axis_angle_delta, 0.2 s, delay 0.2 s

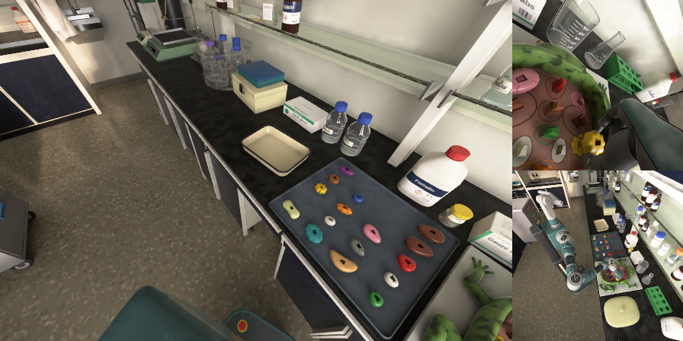R 299 -573 67, -17 -12 -98, 57 -82 0, 21, tips 15 22 125, 15 70 126, 6 45 66, -10 42 59, -22 41 53. Base. Head 27 49. Camera 119 30 603, 58 30 -76, 46 -89 0

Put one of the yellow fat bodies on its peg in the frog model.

position: 0.1 0.0 -0.8; rotation: -0.08 -0.70 -0.71 0.1; gripper: 0.6; thumb: 0.0 0.7 -0.1; index: 0.1 -0.8 -0.1; middle: 0.0 0.0 0.0; ring: 0.0 0.0 0.0; little: 0.1 -0.1 0.0
base: 0.0 0.0 0.0
